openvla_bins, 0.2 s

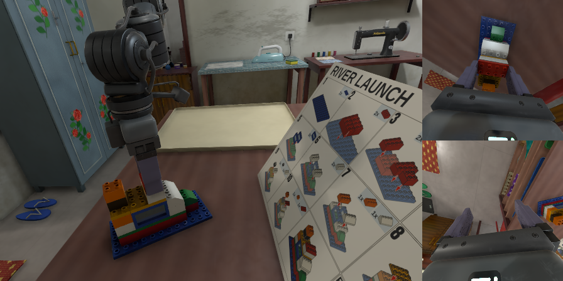R -468 -11 424, 9 89 45, 93 -23 28, 94. L -113 65 425, 9 89 45, 43 37 -82, 63. Base. Camera 351, -9 -89 -45

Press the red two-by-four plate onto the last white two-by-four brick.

128 128 128 128 128 128 255 127 133 132 128 128 128 139 128 128 128
